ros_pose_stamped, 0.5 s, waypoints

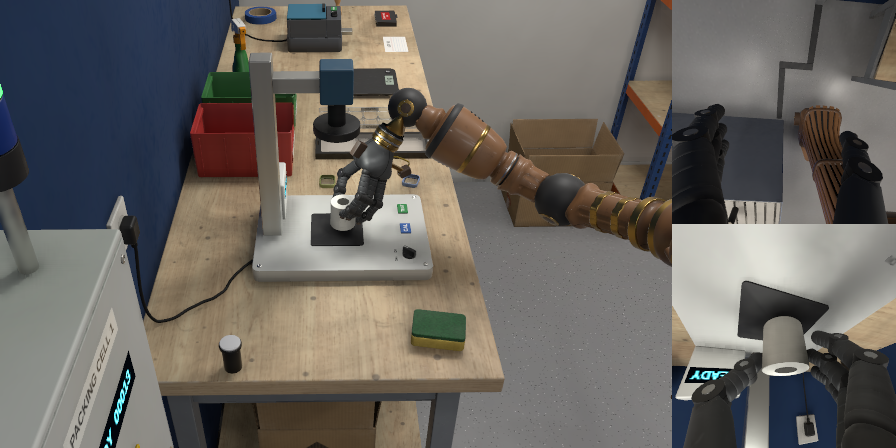R 635 -630 997, 53 26 -81, -43 90 1, 46, tips 0 -31 145, 23 39 147, 0 32 148, -23 39 147. L 439 368 1053, 0 0 -100, 0 -100 0, 126, tips 0 76 145, 23 -74 147, 0 -74 147, -23 -74 147. Camera 664 519 1824, -1 -79 -61, -100 1 0
right_pose: {position: {x: 0.6346, y: -0.6296, z: 0.9974}, orientation: {x: -0.205, y: 0.928, z: 0.074, w: 0.302}}
right_gripper: {position: 0.0456}
right_thumb: {thumb_x: 0.0000, thumb_y: -0.0313, thumb_z: 0.1451}
right_index: {index_x: 0.0230, index_y: 0.0392, index_z: 0.1465}
right_middle: {middle_x: 0.0000, middle_y: 0.0320, middle_z: 0.1483}
right_ring: {ring_x: -0.0230, ring_y: 0.0392, ring_z: 0.1465}
left_pose: {position: {x: 0.4388, y: 0.3681, z: 1.0531}, orientation: {x: -1.000, y: 0.002, z: 0.001, w: 0.001}}
left_gripper: {position: 0.1261}
left_thumb: {thumb_x: 0.0000, thumb_y: 0.0758, thumb_z: 0.1449}
left_index: {index_x: 0.0230, index_y: -0.0741, index_z: 0.1465}
left_middle: {middle_x: 0.0000, middle_y: -0.0741, middle_z: 0.1465}
left_ring: {ring_x: -0.0230, ring_y: -0.0741, ring_z: 0.1465}

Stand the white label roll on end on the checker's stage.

right_pose: {position: {x: 0.6466, y: -0.6297, z: 0.9794}, orientation: {x: -0.203, y: 0.929, z: 0.068, w: 0.301}}
right_gripper: {position: 0.0313}
right_thumb: {thumb_x: 0.0000, thumb_y: -0.0183, thumb_z: 0.1420}
right_index: {index_x: 0.0230, index_y: 0.0395, index_z: 0.1465}
right_middle: {middle_x: 0.0000, middle_y: 0.0155, middle_z: 0.1441}
right_ring: {ring_x: -0.0230, ring_y: 0.0395, ring_z: 0.1465}
left_pose: {position: {x: 0.4349, y: 0.3702, z: 1.0531}, orientation: {x: -1.000, y: 0.000, z: 0.000, w: 0.000}}
